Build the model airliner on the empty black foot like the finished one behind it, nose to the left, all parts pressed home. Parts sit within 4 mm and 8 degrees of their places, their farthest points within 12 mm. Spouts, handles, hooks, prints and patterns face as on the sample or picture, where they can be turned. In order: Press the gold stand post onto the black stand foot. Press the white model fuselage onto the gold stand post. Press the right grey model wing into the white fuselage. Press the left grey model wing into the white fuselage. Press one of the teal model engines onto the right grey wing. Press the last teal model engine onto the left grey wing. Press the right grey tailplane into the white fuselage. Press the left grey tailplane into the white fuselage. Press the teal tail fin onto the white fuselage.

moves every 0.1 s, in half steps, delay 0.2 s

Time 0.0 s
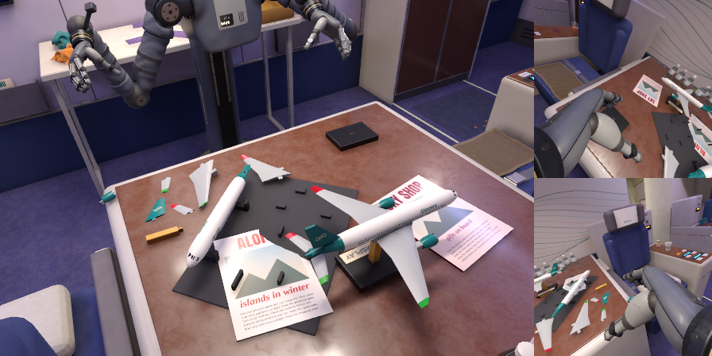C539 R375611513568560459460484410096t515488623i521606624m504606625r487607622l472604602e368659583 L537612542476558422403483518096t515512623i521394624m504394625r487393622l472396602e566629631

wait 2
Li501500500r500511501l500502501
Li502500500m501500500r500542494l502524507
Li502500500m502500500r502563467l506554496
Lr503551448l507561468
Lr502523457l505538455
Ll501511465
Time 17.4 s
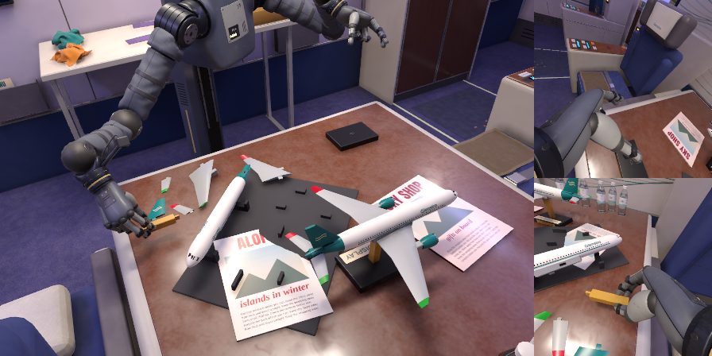C539 R417665417541590516537500407012t515533624i524559626m507561625r490541556l478541551e383646506 L570612552513558420405483472096t515512623i523394624m506394625r490460567l478461560e556630645

R508496506496496498500 L502506501502502496500t500488501i500515501m500512500
R517494515493492496500 L504512502506504492500i501514501m500512500
R530490526487486494500 L506522501510508485500t500487500i501511500m500512500
R542486532482480491500 L507528499512512479500t500488500i500504500m500512500
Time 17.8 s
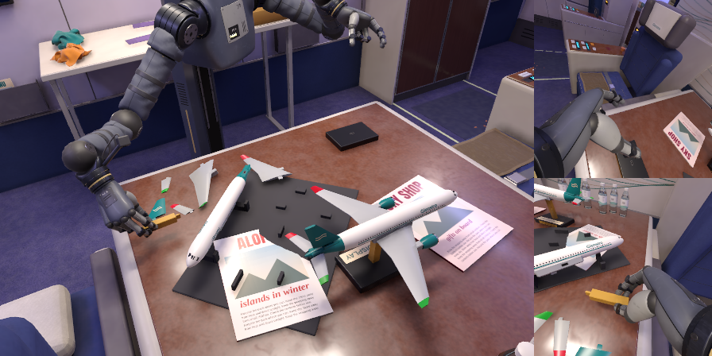C539 R418664418541590516538498408012t515533624i524559626m507561625r490543556l478542551e383646507 L571612552514559420405485473085t515504624i523406626m506402625r490460567l478461560e556630645

R554482540478474489500 L511536501517514475500t500494500i500504500m500506500
R558480545477472488500 L511538501518514473500t500494500i500504500m500505500
R558480545475472488500 L511540501518514473500t500499500i500499500m501500500
R558482545475472488500t503516495 L511542501519514471500t500493500i500501500m500504500r500500499l501500499
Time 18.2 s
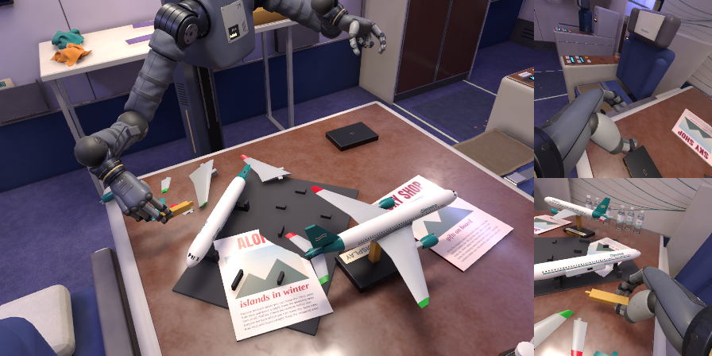C539 R428661425545589510552483416012t515533624i524559626m507561625r490543556l478542551e385651512 L573619553517565426402503481064t515493624i524413626m506414625r490460567l478461560e556630650

R560482545475472488500t504517494i498489496 L511542501519516471500t500499500i500502500m500502500
R560482545477472488500t504516495i498490496 L511540501519516471500t500492500i500505500m500504500r500500499e498492530
R558480545477472488500t503516495 L510540503518514473500t500502500i500502500m501500500
R558480545475472488500 L513542502516514472500m500499500
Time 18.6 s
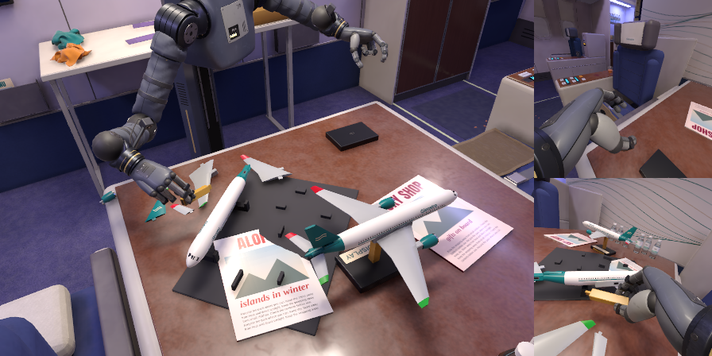C539 R441657435551586504565464433012t515533624i524559626m507561625r490543556l478542551e390656518 L575628553523571433404526494057t515488624i524416626m506417625r490460566l479461559e555630657

R558482545476472486500 L511542501519516471500m500499500
R558482545478470487500 L511542501519516471500
R556482544477470488500 L511542501518514473500
R558482545475472488500 L511542501518514473500
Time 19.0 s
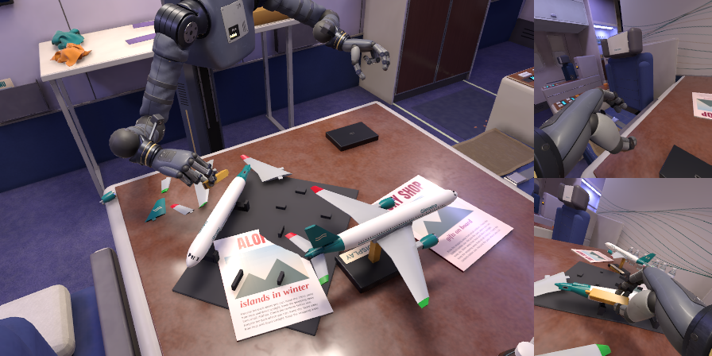C539 R454653444559581500573447456012t515533624i524559625m507561625r490543556l478542551e395660522 L578637553531574440411545510058t515490624i524417626m506417625r490460566l479461559e554629663

R558482545475472488500 L511542501519516471500e498496517
R558482545477472488500 L510542503519516471500e499494515
R559482543477472488500 L511542501516514472500e496498512
R559482543475472488500 L509542500516514472500
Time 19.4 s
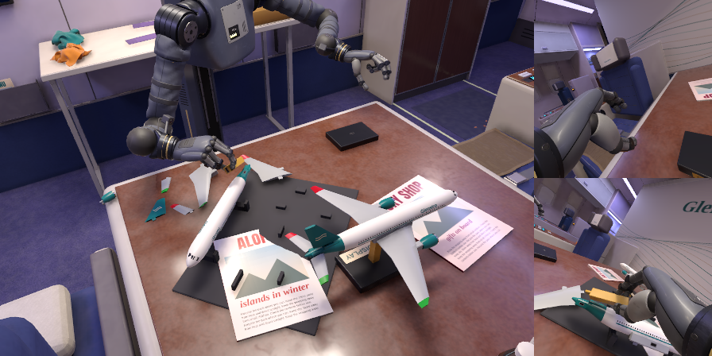C539 R466649454566576499574435483012t515533624i524559625m507561625r490543556l478542551e400663524 L581647554540574447424560526058t515490624i524417626m506417625r490460566l479461559e552629666

R559482543476472486500e538510496 L508540502517514475500
R559482543477472488500e537510494 L508534502516512477500
R559486543477472488500e535506493 L508524502511508483500
R558492545475472488500 L504516500507506490500
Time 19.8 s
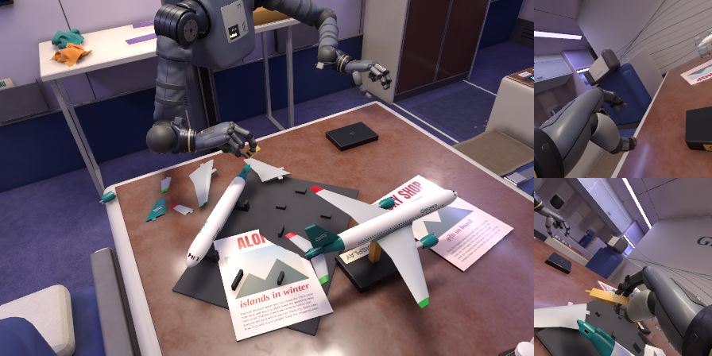C539 R479645463573569500568428510012t515533624i524559625m507561625r490543556l478542551e407665523 L583655554549572452440569542058t515490624i524417626m506417625r490460566l479461559e552630668

R558500545475472488500 L502508501503504495500
R561504544477472488500 L500502500
R561506544477470488500 L500500500500500500500
R561508544475470488500
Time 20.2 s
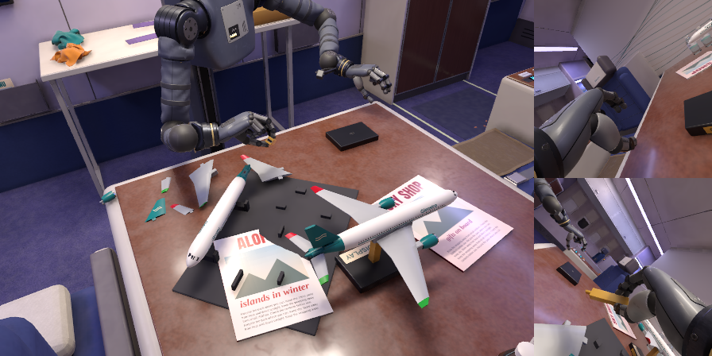C539 R492643473578563503557427537012t515533624i524559625m507561625r490543556l478542551e414666522 L584658554553570453448571547058t515490624i524417626m506417625r490460566l479461559e551630669

R559508543475472488500
R561506544477472488500
R561508544477472488500
R561508544475472488500
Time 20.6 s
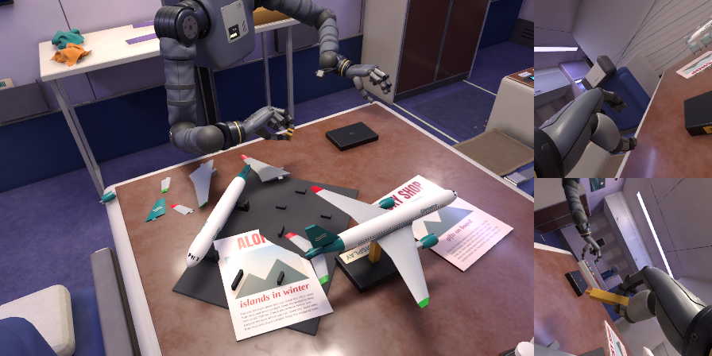C539 R506645483582557510540431561012t515533624i524559625m507561625r490543556l478542551e421667520 L584658554553571453447571547058t515490624i524417626m506417625r490460566l479461559e551630669

R562508542475472488500t503516495i497489496m499495498
R562506542477472488500
R561506544477472488500t503518494i497488496m499494498e551492487
R561506544475472488500t503516495i498489496m500495498e553490488
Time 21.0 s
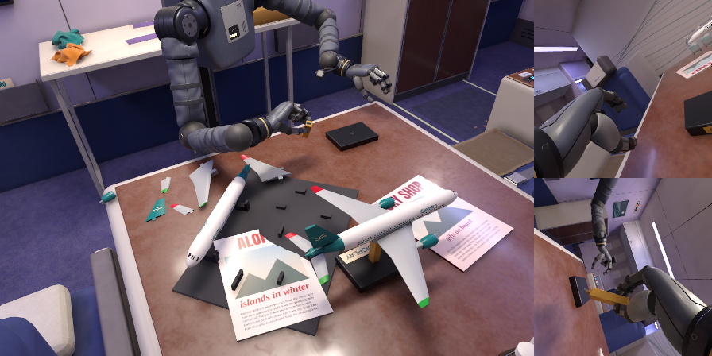C539 R519646493584551518519442579012t515533624i524559625m506561625r490543556l478542551e430666517 L584658554553571453447571547058t515490624i524417626m506417625r490460566l479461559e551630669

R562506542475474488500e552488486
R562506542474472489500t503517495i499488496m500495498e552484486
R561506544474472489500t503516495e548480479
R561506544477472488500t503517495e538474468
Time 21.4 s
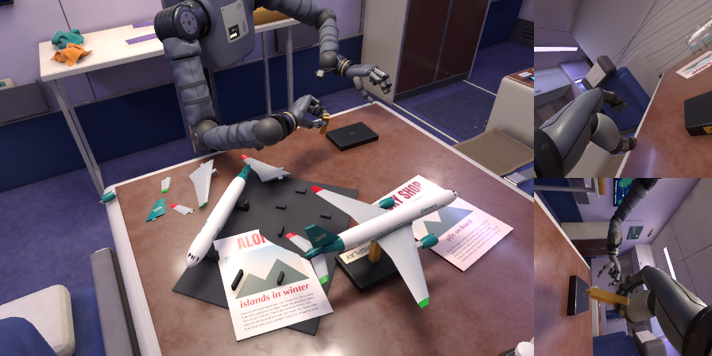C539 R532648502584548526497456590012t515533624i523559626m506561625r490543556l478542551e441664514 L584658554553571453447571547058t515490624i524417626m506417625r490460566l479461559e551630669

R560508541477472488500t502520493i497487495m500494497e542472469
R560508541477474488500t502522492i497486494m500493497e553470479
R555508538478476489500t502523492m499492497e547472481
R547510532480480490500t503521493i498487495m499493498e537472478
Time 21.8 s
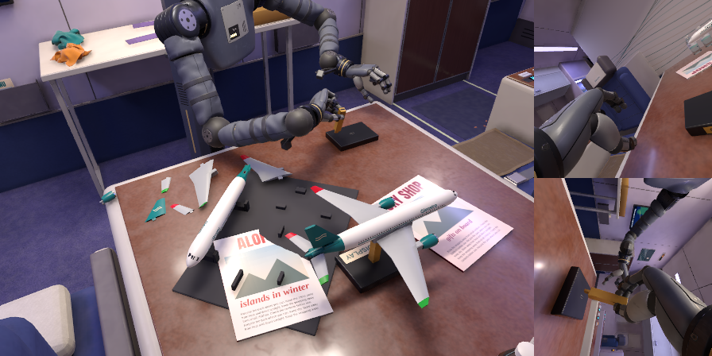C539 R545649512582546535475474593012t516533625i524558626m507560625r490543556l478542551e451658509 L584658554553571453447571547058t515490624i524417626m506417625r490460566l479461559e551630669

R531514522486486493500t504523492i497486495m499492497e525480486
R518514513493492496500
R506514505498496499500t503519493i498488495m500494497
R502508501t502516495i499489496m500495498
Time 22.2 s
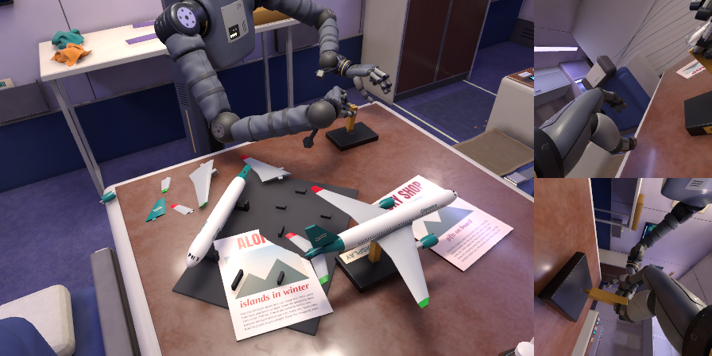C539 R554652518579546540461488591012t515533625i523558626m506560625r490543556l478542551e459653505 L584658554553571453447571547058t515490624i524417626m506417625r490460566l479461559e551630669

R500504500
Ri498489496
hold
hold
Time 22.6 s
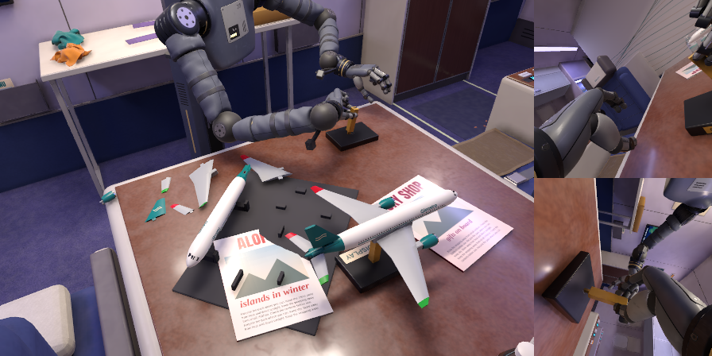C539 R555653519579546541460488591012t516532625i524558626m506561625r490543556l478542551e460653506 L584658554553571453447571547058t515490624i524417626m506417625r490460566l479461559e551630669

R499500502500500496500
R499502502502502492500
R498502504505502485500
R497504505507502481500
R497504505505502485500
